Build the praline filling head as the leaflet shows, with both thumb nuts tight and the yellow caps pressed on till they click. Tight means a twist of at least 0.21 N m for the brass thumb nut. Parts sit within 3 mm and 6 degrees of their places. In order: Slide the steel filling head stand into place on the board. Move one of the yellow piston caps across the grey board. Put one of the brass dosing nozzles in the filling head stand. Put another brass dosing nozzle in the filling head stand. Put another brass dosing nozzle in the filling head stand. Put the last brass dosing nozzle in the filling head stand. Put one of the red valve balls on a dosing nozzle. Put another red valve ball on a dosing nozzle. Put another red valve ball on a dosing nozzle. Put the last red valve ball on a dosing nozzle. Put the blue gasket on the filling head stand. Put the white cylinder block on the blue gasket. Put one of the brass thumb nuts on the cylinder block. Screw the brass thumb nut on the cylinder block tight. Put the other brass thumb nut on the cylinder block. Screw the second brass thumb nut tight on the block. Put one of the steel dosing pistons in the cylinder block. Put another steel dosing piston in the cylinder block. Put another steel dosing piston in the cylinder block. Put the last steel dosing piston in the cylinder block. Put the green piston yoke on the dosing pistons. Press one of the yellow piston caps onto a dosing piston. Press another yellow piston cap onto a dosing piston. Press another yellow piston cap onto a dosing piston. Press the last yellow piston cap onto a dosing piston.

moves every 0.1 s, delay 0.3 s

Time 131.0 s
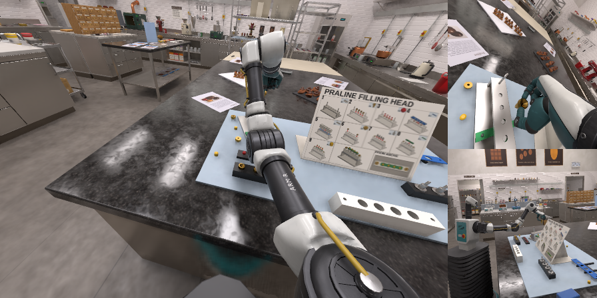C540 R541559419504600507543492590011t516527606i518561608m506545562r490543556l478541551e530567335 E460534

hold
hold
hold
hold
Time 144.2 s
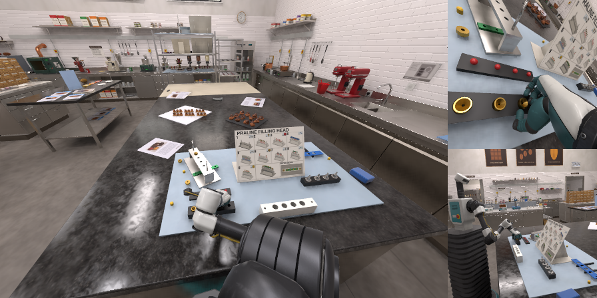C535 R494658357499600500537500593020t517522606i517571607m506544574r490540566l478539560e555628297 E442534

Rt501502500i501496501
Ri500496500
Rt500497500i500495500
Ri500496501
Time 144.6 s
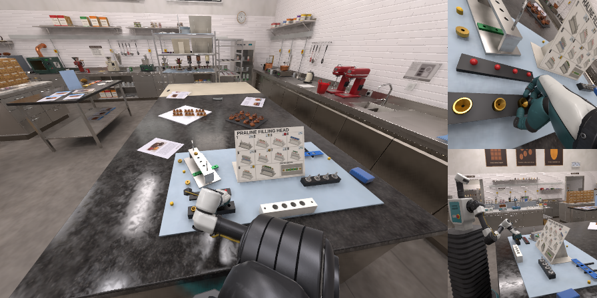C535 R494658357499600500537500593014t517527606i518567607m506544574r490540566l478539560e555628297 E442534

Rt500501500i500499500
Rt500505499i500499499m500500498r500500498l501501498
Rt501508498i501497498m500500497r500500497
Ri501495498m500500497r500500497l501500497
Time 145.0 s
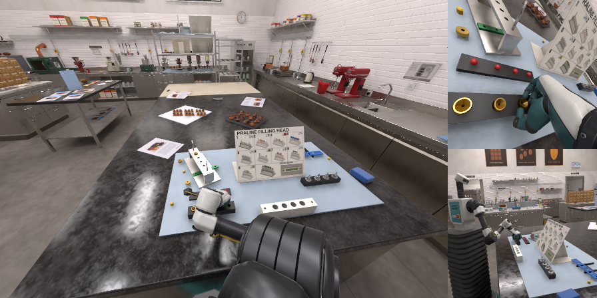C535 R494658357499600500537500593013t517525606i518562607m506544574r490540566l478539560e555628297 E442534

Ri501494498m500500497r500500497l501500497
Rt500505498m500500497r500500497
Rm500500497r500500497l500500498
Rm500500497r500500497l500500498
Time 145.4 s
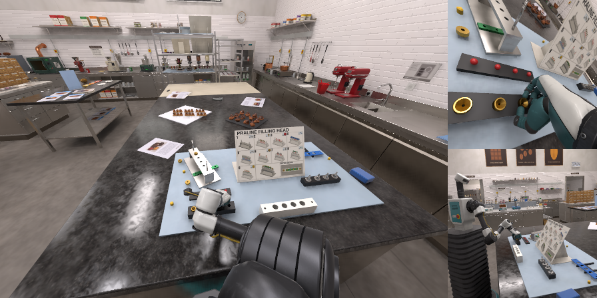C535 R494658357499600500537500593010t518528606i518563607m506544571r490540563l479539557e555628297 E442534

hold
R499498499m500500497r500501497l500501498
R499493499
R499484499m500500497l500501498
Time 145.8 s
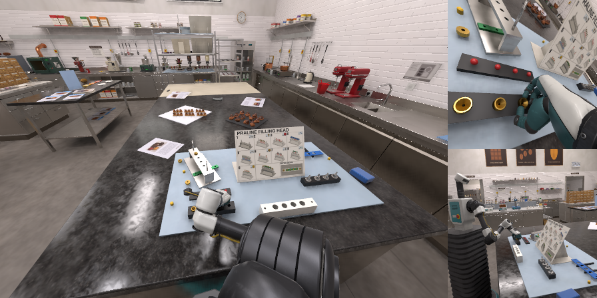C535 R494658357499600500537500593010t518529606i518563607m506544568r490540560l479539554e555628297 E442534

R498473500
R495465507501499500500i501493497m500501498r499501499l500501499
R488462521501498501500
R483461533502497502500
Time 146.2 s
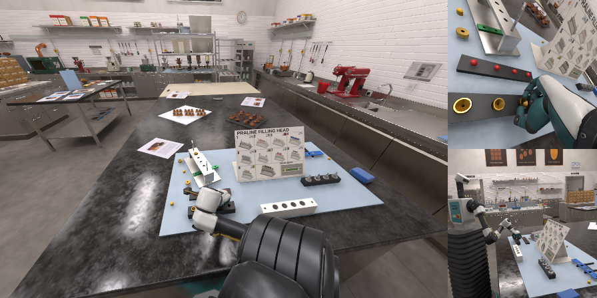C535 R494654356500600500537500593010t518529606i518564608m506544564r490541557l479541552e556626300 E442534

R481462539503497502500r500502499
R482463541504497501500
R483464541504498501500
R485464542504499501500
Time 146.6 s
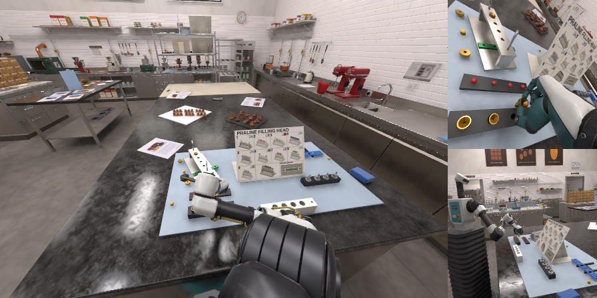C535 R490639366498600502534499594010t518529606i518564608m506545562r490542556l478542551e556613319 E442534

R488465543504499502500
R490466544504500502500
R492467545504500502500
R492469545504500502500
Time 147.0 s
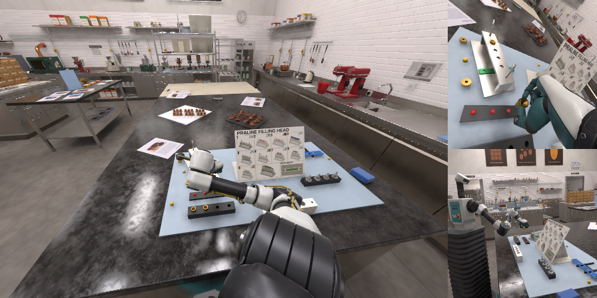C535 R484626383496600507532495595010t518529606i518564608m506545562r490543556l478542551e548607329 E442534

R493470547503499502500
R492474548502498501500
R490478551502497501500
R485487551501496499500
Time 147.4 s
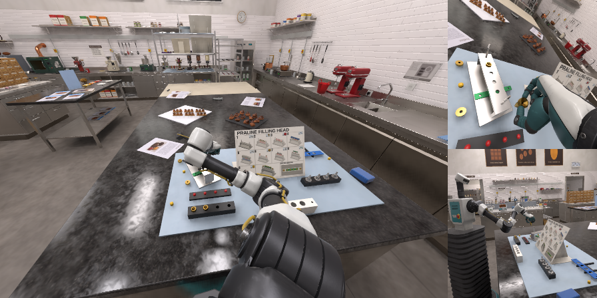C535 R481613402493599511532492594010t518529606i518564608m506545562r490543556l478542551e535605334 E442534

R479500548500494497500
R471515541500491495500
R468529531500491494500
R470539520500492494500
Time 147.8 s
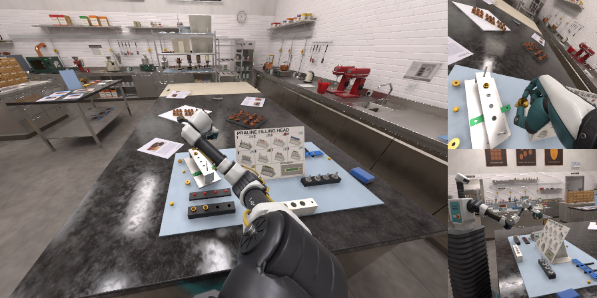C535 R477606422492599510528492596010t518529606i518564608m506545562r490543556l478542551e514601338 E442534

R477543510501494495500
R484542504502495497500
R490538501501497498500
R495530499
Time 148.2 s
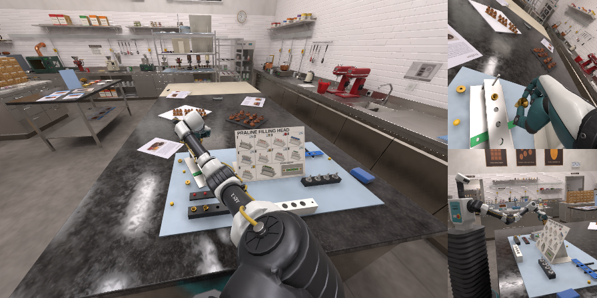C535 R467616434498600508517493598010t518529606i518564608m506545562r490543556l478542551e499597337 E442534

R497521498501499499500
R499512498
R500505498
hold
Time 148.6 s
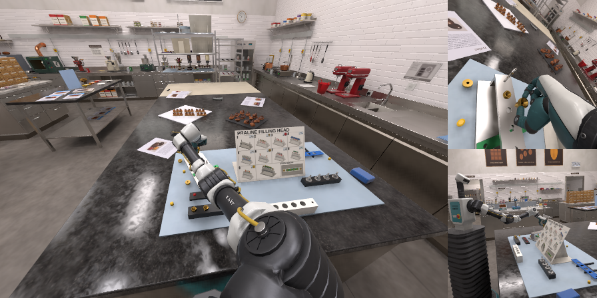C535 R463632436501600508512492599010t518529606i518564608m506545562r490543556l478542551e494598335 E442534

hold
Rt499504498
hold
hold
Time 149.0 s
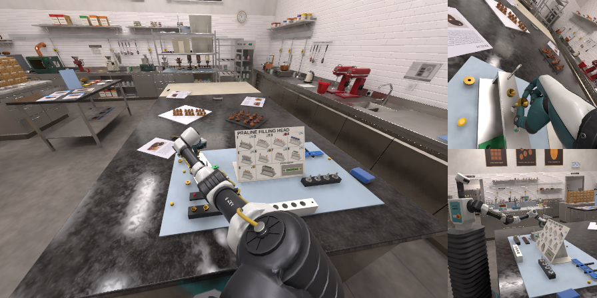C535 R462636436501600509512491599010t518529606i518564608m506545562r490543556l478542551e494599334 E442534

R501497498
R502496497
R503496497
hold
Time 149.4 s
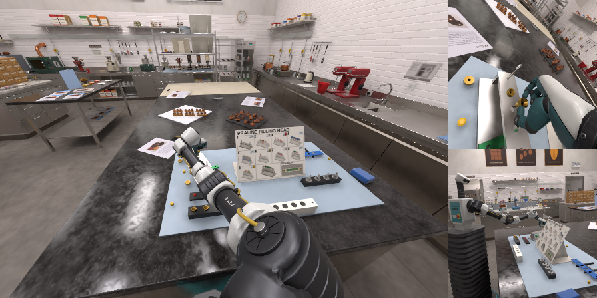C535 R462636436501600509511491599010t517529607i518564608m506545562r490543556l478542551e494599334 E442534

hold
hold
R500505498
R500513497
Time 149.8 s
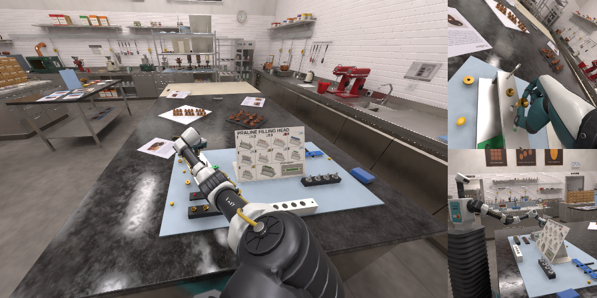C535 R463635436501600509511491599010t517529607i518564608m506545562r490543556l478542551e495600334 E442534

R499517496
R499515496
R500512497
R501510497
R501506498
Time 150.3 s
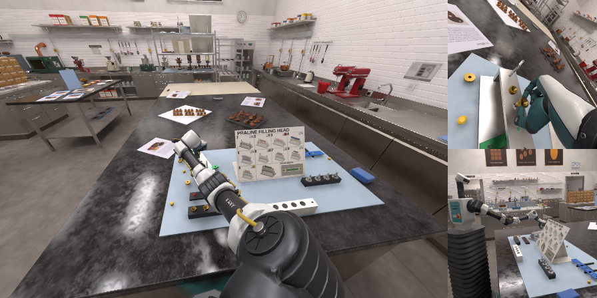C535 R463640435501600509512491599010t517529607i518564608m506545562r490543556l478542551e495601334 E442534

R500504498
hold
hold
hold
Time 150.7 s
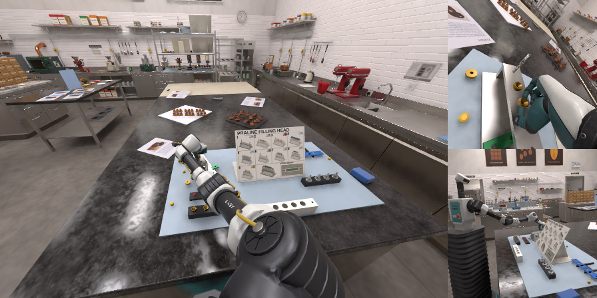C535 R463645435501600509511491599010t517529607i518564608m506545562r490543556l478542551e494601333 E442534

R501499498t500502499i501496498
R501500498t501500500i500499500
Rt500498500i500502500
R501498498t500499500i500501500
R501490498t500496501i500502500
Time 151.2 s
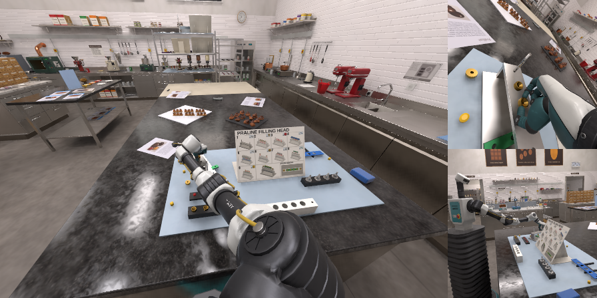C535 R462646435501600509511491599010t517529606i518564608m506545562r490543556l478542551e494601333 E442534

R501479497t499494502i499505500m500500501
R501465492501500500500t500494500i499506499m500499505r500499502l500498504
R500460484m500498507r500498506l500499503
R500463470502499500500m500498507r500499504l501498506
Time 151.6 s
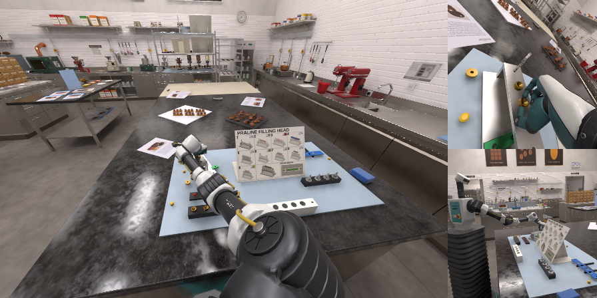C535 R463644435501600509511491599014t517527607i518566608m506545562r490543556l478542551e495601333 E442534

R500473459m500500506r500498506l501499504
R501484450501499500500m500501504r500499505l501499504
R502492445500498500500m500501503r500498503
R504501442r500500502
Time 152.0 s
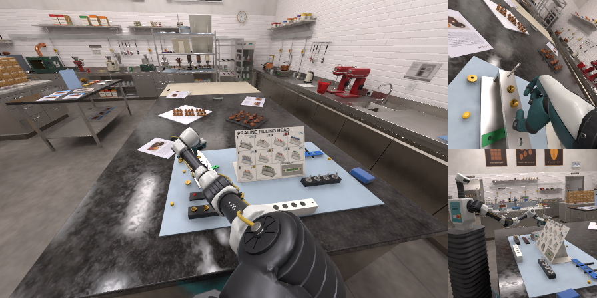C535 R462631427501599511511489599020t517522606i517572607m506543570r490542561l478539556e502608331 E442534

R505505443499498500500l500500501
R508509443
R510510444498498500500
R513512444497499501500
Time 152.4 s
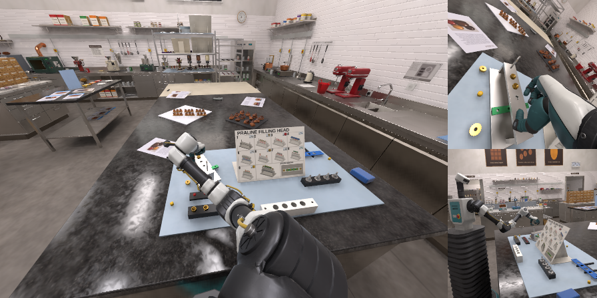C535 R463629406501599512509488599021t517522606i517572607m506544574r490540565l479539559e514619323 E442534

R514512445496499501500
R517514446496500501500
R518514448496500501500
R520516452496501500500
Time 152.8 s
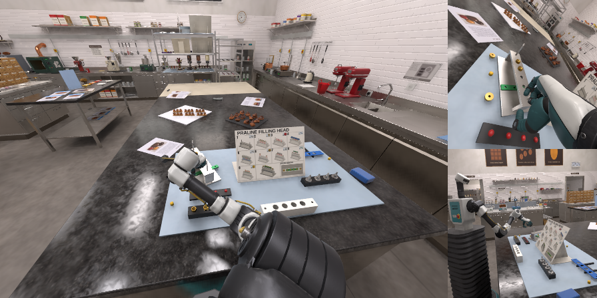C535 R467633385499599510507490599021t517522606i517572607m506544574r490540566l479539560e526627314 E442534

R519517457495502500500
R517519464495503500500
R514518473496503499500
R510515483497502499500
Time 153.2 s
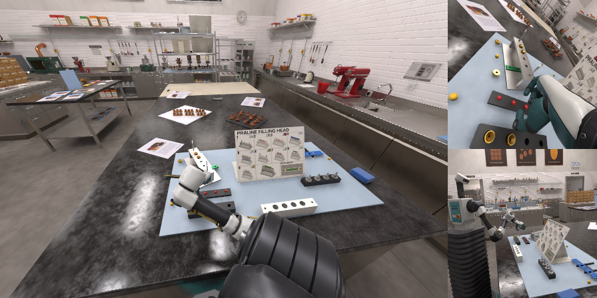C535 R475639365499600506508494600021t517522606i517572607m506544574r490540566l479539560e537632302 E442534

R506512489498502499500
R503507494499501499500
hold
R499500499
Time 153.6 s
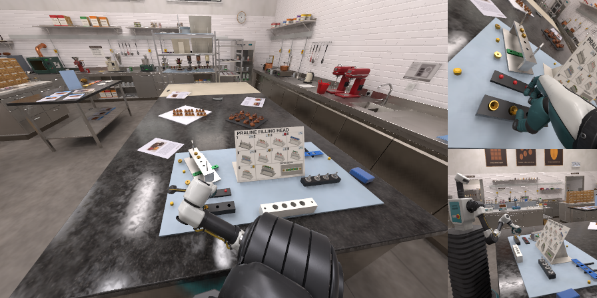C535 R481646355499600501511499599021t517522606i517572607m506544574r490540566l479539560e542633295 E442534

hold
hold
hold
hold
R498499500
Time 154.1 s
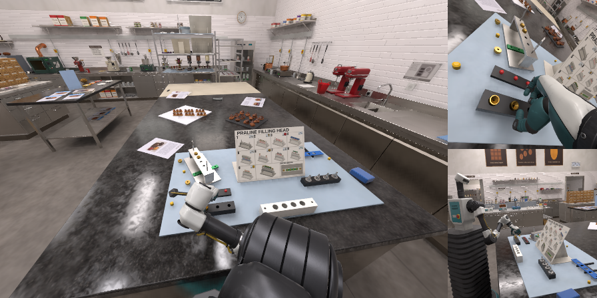C535 R481648354500600500512500599021t517522606i517572607m506544574r490540566l479539560e542634294 E442534

R497500500
hold
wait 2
R499509499
R499519499
